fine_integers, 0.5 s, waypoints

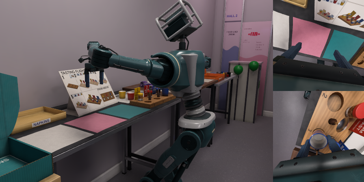R 296 -387 931, 0 1 -100, 82 57 0, 57. L 452 268 1044, 0 0 -100, 0 -100 0, 110. Base. Camera -446 1303 1263, 50 -84 -19, -86 -51 0
29640,-38731,93101,-14523,-27799,-83,5692,45166,26819,104358,31416,3,-3,11000,0,0,0

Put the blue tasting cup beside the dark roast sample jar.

29543,-38576,92724,-14527,-27802,-97,5377,45159,26824,104355,31415,1,-7,11000,-16,6,1
